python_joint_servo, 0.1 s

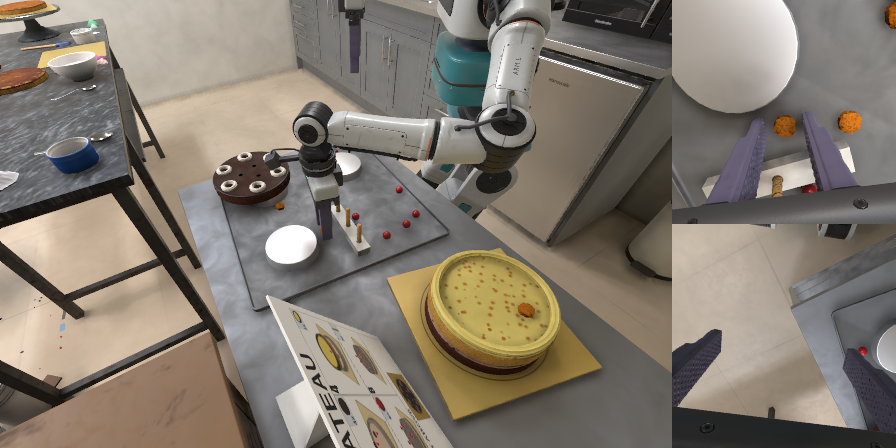R joints 95 16 -79 105 -82 100 -90, 372 -15 218, 0 0 -100, 0 100 0, 128. L joints 25 65 -25 90 -112 93 30, 425 480 18, 0 -1 -100, 34 -94 1, 38. Torso joints 355. Base. Camera 332 985 545, 9 -70 -71, -100 -8 -5
right.servo_j([1.659, 0.286, -1.384, 1.832, -1.432, 1.753, -1.575])
right.gripper.move(0.128)
left.servo_j([0.439, 1.130, -0.429, 1.575, -1.962, 1.615, 0.530])
left.gripper.move(0.038)
torso.move(0.355)
base.move(0.000, 0.000, 0.000)

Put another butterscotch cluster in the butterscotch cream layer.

left.servo_j([0.443, 1.128, -0.433, 1.577, -1.969, 1.619, 0.534])
left.gripper.move(0.017)
